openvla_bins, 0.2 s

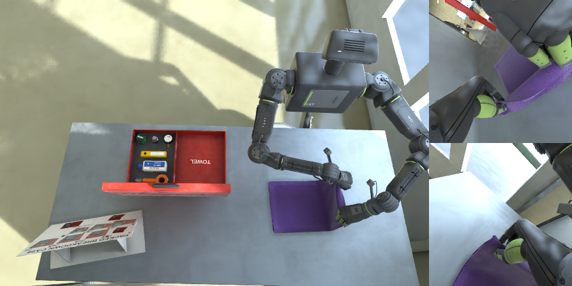R 570 180 1402, 0 40 92, 100 -2 1, 0, tips 14 37 125, 15 59 127, 6 43 74, -10 40 66, -21 39 59. L 568 338 1335, -1 61 79, 100 -1 2, 0, tips 15 -41 126, 15 -59 127, 6 -44 74, -10 -40 66, -21 -39 60. Base. Camera 2278, 2 -40 -92

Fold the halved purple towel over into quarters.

128 127 127 128 128 128 0 128 131 126 129 123 127 128 128 128 128 128 128 128 128 128 128 128 127 128 128 128 0 131 110 116 132 146 115 128 128 127 128 128 126 129 129 126 128 128 128
